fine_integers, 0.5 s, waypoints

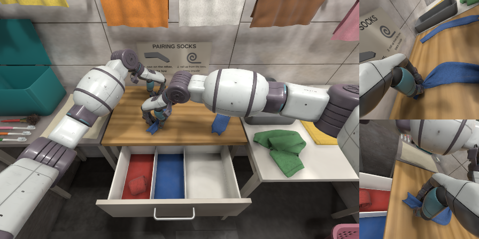R 679 107 861, -1 0 -100, 45 89 0, 20, tips 22 35 154, 29 79 155, 6 73 155. L 875 116 862, 3 2 -100, -49 87 0, 2, tips 21 -44 154, 30 -67 156, 6 -66 155. Base. Head 0 48. Camera 208 0 1408, 67 0 -74, 0 -100 0
67940,10742,86069,-7279,-30503,37,2040,2168,3493,15361,2947,7851,15479,624,7295,15502,87455,11629,86163,-7822,30043,122,240,2146,-4358,15398,2980,-6668,15597,584,-6608,15518,0,0,0,-3,8366

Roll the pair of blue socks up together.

68031,10722,85890,-7271,-30499,114,0,2174,4611,15287,2945,6770,15397,624,6163,15425,87466,11653,86001,-7817,30044,138,0,2229,-5686,15100,2917,-5510,15231,563,-5924,15332,-14,-3,-2,-3,8347
